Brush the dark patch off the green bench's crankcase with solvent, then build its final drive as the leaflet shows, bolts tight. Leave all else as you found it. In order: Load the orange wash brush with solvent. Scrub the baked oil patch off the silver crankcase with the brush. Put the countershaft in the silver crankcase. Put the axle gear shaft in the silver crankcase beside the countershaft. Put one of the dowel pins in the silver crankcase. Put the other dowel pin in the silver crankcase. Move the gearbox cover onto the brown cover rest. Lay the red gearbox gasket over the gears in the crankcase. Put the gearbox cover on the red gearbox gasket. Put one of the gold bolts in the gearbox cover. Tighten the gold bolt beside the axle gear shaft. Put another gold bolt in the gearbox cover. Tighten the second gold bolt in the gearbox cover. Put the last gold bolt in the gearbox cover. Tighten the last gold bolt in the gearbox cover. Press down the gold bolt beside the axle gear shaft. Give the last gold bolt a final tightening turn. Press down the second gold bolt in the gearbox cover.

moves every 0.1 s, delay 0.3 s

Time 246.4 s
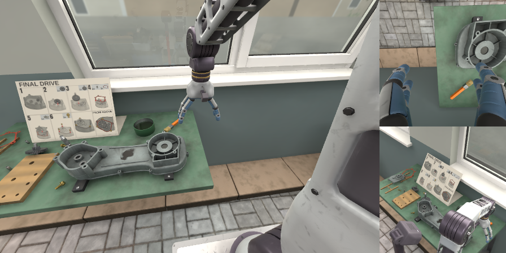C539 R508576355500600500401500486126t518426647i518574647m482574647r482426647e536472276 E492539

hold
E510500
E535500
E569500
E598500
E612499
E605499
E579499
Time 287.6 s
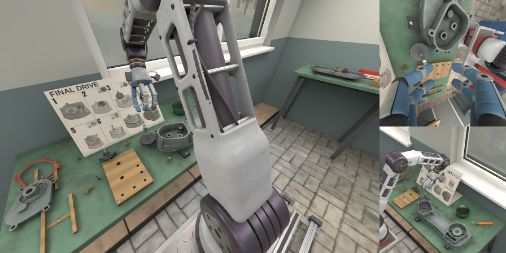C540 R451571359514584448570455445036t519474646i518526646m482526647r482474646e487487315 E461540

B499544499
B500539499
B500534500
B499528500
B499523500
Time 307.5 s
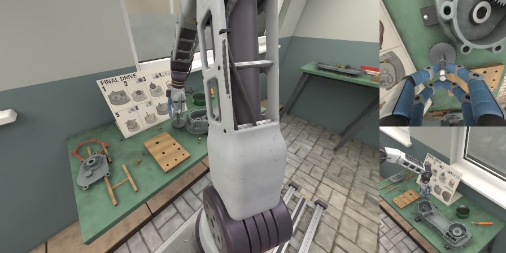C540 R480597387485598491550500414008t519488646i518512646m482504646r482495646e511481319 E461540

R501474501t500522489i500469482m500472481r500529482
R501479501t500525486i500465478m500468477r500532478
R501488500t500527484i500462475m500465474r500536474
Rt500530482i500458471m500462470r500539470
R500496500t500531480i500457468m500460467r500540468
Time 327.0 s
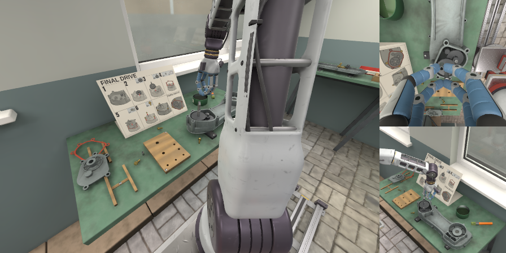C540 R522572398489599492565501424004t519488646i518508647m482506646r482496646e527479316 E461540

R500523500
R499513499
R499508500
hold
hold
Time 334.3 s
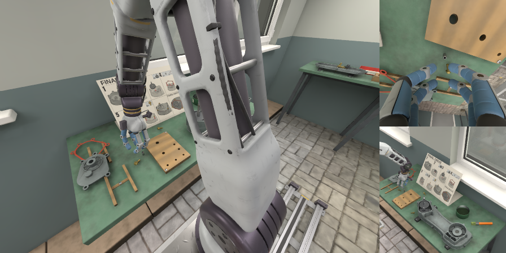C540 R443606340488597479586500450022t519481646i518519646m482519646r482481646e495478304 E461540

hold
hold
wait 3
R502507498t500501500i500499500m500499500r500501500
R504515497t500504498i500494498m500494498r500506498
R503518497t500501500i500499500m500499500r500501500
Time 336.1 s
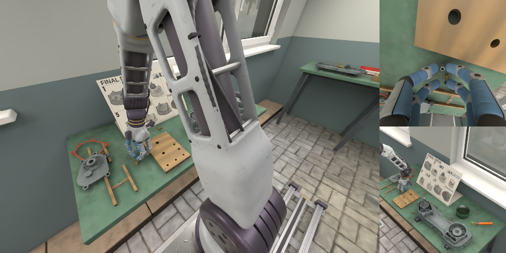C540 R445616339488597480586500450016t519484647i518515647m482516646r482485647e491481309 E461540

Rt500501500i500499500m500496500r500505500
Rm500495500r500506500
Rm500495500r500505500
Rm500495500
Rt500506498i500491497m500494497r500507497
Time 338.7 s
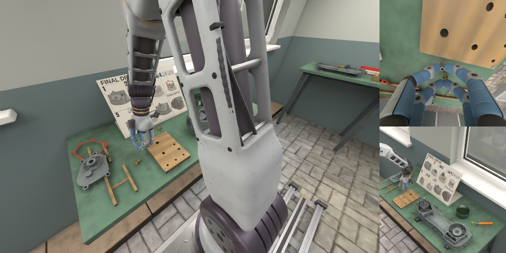C540 R451605346486597480581500442004t519490646i518510646m482506646r482496646e500477305 E461540

R539481536501516499500
R539481536500516499500
R539481537500516500500
R539481536500516500500
R534485532500514499500
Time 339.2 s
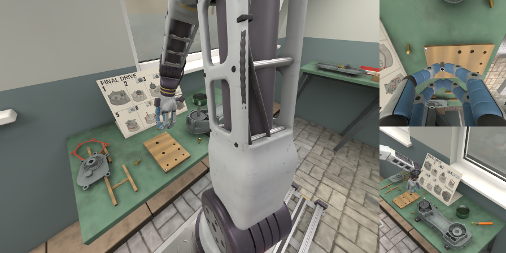C540 R474593367480597486558501419004t519490646i518510646m482506646r482496646e513475306 E461540

R528491526501511499500
R517501516501507499500
R507508506
R501509502500501500500
R500506500
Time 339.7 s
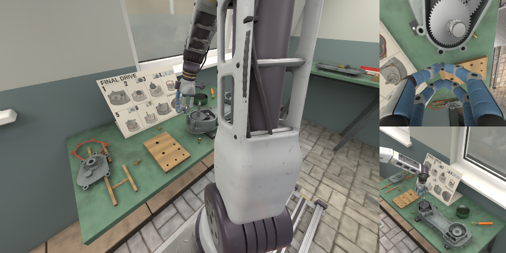C540 R491586383477597491537501407004t519490646i518510646m482506646r482496646e519476309 E461540

R500503500
hold
hold
hold
hold
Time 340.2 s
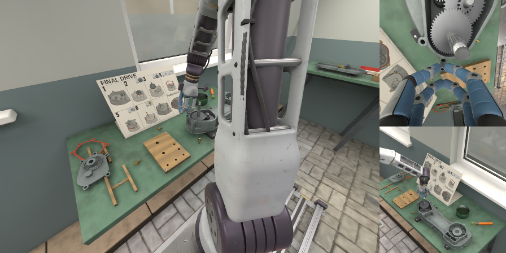C540 R493589385477597492534501406004t519490646i518510646m482506646r482496646e519477312 E461540

hold
R500502499
R500504499
R500504499
R500503500
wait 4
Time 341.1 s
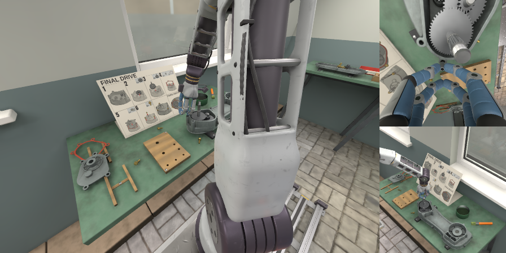C540 R493590385477597492534501406004t519490646i518510646m482506646r482496646e519477312 E461540

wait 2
R500502500501500499500
R500503500
R500503500
R500503500
R500503500
hold
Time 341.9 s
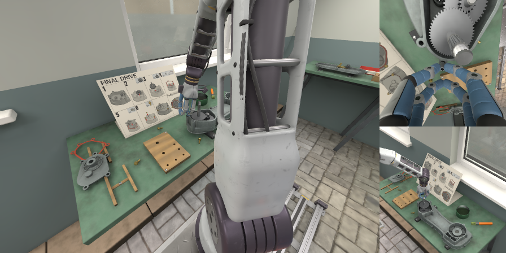C540 R493591385478597493534501406004t519490646i518510646m482506646r482496646e519477312 E461540

R500502500
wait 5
R500501500
R500499500
R500497500
R500496500
hold
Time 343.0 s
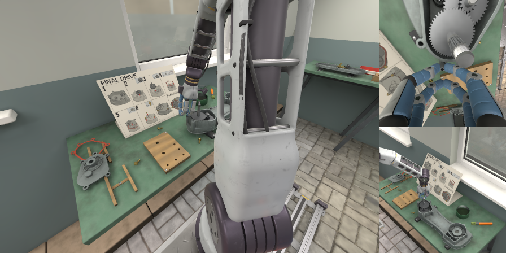C540 R493592385478597493534501406004t519490646i518510646m482506646r482496646e519477313 E461540

hold
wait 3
Rt500514493i500480491
hold
hold
hold
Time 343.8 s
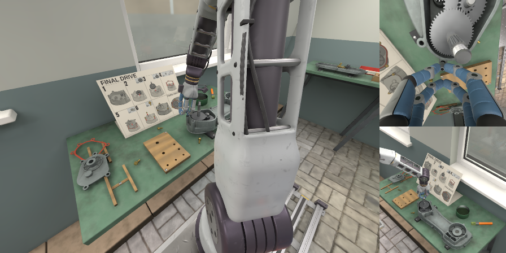C540 R493591385478597493534501406004t519490646i518510646m482506646r482496646e519477312 E461540

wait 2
R500502500499500499500
R500503500
R499503500499500499500
R499502500
R500503500
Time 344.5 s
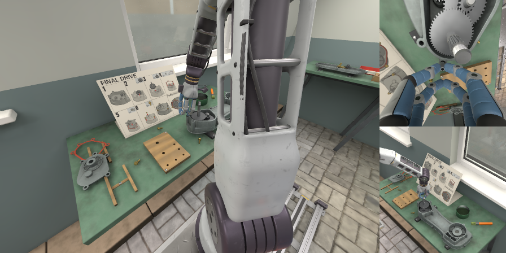C540 R493591385479597492534500406004t519490646i518510647m482506646r482496646e518477313 E461540

R500503500
hold
hold
hold
hold
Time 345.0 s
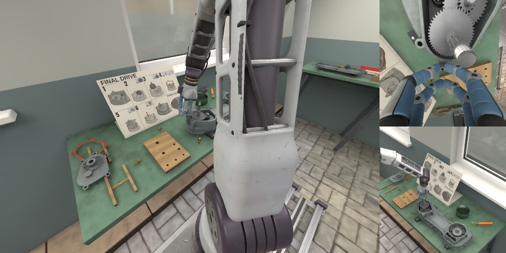C540 R493593384479598492534499406004t519490646i518510647m482506646r482496646e518478314 E461540

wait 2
R500502500t500521489i500468482m500472483r500528482
R500503500t500520490i500470483m500473484r500527483
Rt500507497i500489495m500490495r500510495
R500502501t500499500i500501500m500501500r500499500
Rm500501500
R500502500t500499500i500501501m500501500r500499500
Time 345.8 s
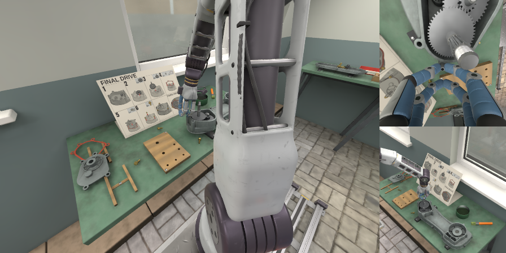C540 R493593384479598492534499406004t519490646i518510647m482506646r482496646e518478314 E461540

Ri500502501m500501500
Rt500498500i500504501m500503500r500498500
Rt500494500i500508501m500507500r500493500
Rt500493499i500509500m500507500r500490500
Rt500496500i500504500m500506500
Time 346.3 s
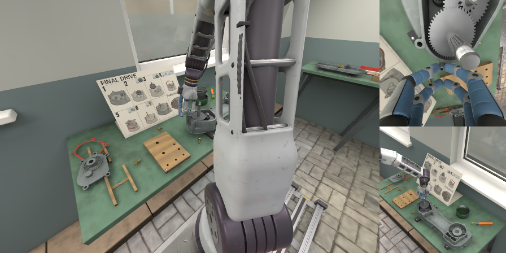C540 R493593385480598492534499406008t519487647i518511646m482508646r482493646e518478314 E461540

Rt499500500
Rt500502500i500499500
Rt500502500
hold
hold
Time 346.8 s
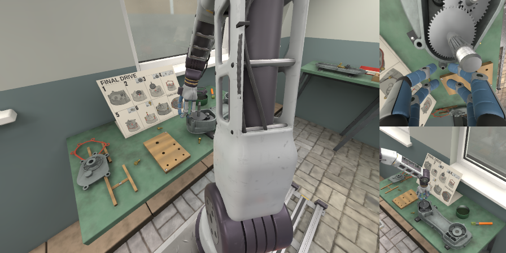C540 R493594385479598492534499406020t518483646i518518647m482516646r482484646e518478314 E461540

R500499500i500499500
hold
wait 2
R495490497500498500500t500496500i500504500m500504500r500496500
R488483492501494500500t500492500i500507500m500508500r500492500
R474489482503486499500t500489500i500510500m500511500r500489500
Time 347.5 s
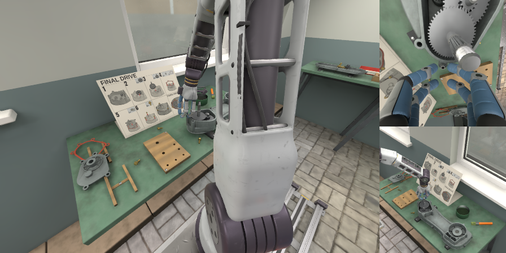C540 R493593385479598492534499406018t518483646i518517647m482516646r482483646e518478314 E461540

R460501473505479498500t500489500i500512500m500512500r500488500
R452506468506476498500t500489500i500512500m500512500r500488500
R452507467505475498500t500489500i500512500m500512500r500488500
R452508467505475498500t500489500i500512500m500512500r500488500
R453507467505475498500t500489500i500512500m500512500r500488500
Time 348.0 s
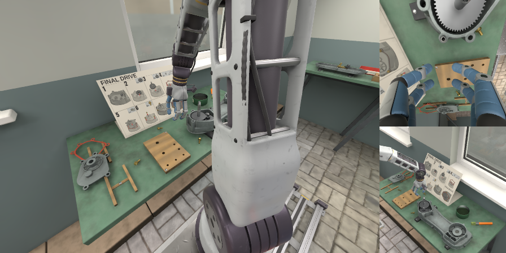C540 R480590376483598493555503417041t518471646i518528647m482528646r482472646e515475307 E461540

R452507467505476498500t500489500i500512500m500512500r500488500
R452508468505476499500t500489500i500512500m500512500r500488500
R453508467504475498500t500489500i500512500m500512500r500488500
R453508467503475498500t500489500i500512500m500512500r500488500
R452508468503475498500t500488500i500512499m500512500r500488500
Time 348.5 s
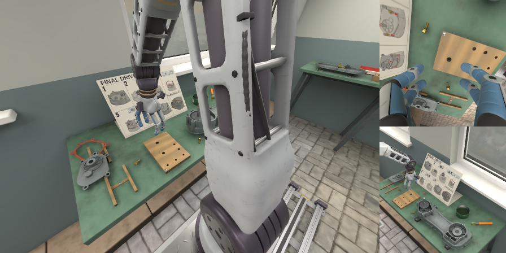C540 R452595357491600497589507455079t518452647i518547647m482547646r482452647e503475300 E461540

R452508468503475497500t500487500i500512499m500512500r500489500
R452507467502475497500t500489500i500512500m500511500r500489500
R453508467502476497500t500492500i500509500m500509500r500491500
R453508468502476497500i500505500
R454508468502476497500
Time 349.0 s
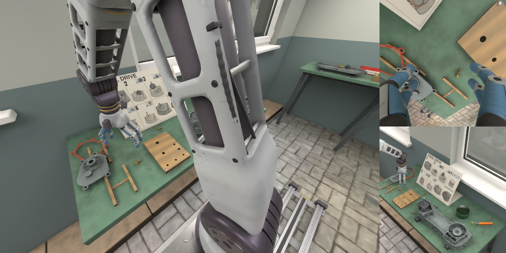C540 R429598341497600500600503497113t519435647i518564647m482564647r482436647e492477297 E461540

R459509471502478497500
R466510476502482498500
R479512486501489499500
R491512494500495500500
R498510499
